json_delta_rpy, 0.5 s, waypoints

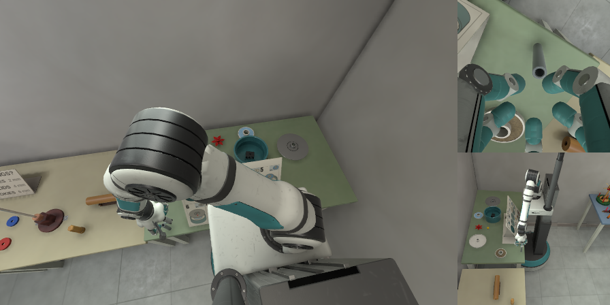R 197 439 147, 1 1 -100, 40 91 1, 39, tips 0 -27 146, 26 -8 146, 16 22 146, -16 22 146, -26 -9 147. Base. Head -10 60. Camera 6 178 956, 49 -9 -86, -17 -98 0

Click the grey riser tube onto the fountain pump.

{"arm": {"position": {"x": -19.2, "y": -0.5, "z": -9.8}, "rotation": {"roll": 0.0, "pitch": 0.4, "yaw": 0.0}, "thumb": {"thumb_x": 0.0, "thumb_y": -0.1, "thumb_z": 0.0}, "index": {"index_x": -0.2, "index_y": 0.2, "index_z": 0.0}, "middle": {"middle_x": 0.1, "middle_y": 0.0, "middle_z": 0.0}, "ring": {"ring_x": -0.3, "ring_y": 0.3, "ring_z": -0.2}, "little": {"little_x": 0.0, "little_y": -0.3, "little_z": -0.2}}, "base": {"forward": -0.1, "left": 0.2, "turn_left": 0.0}}
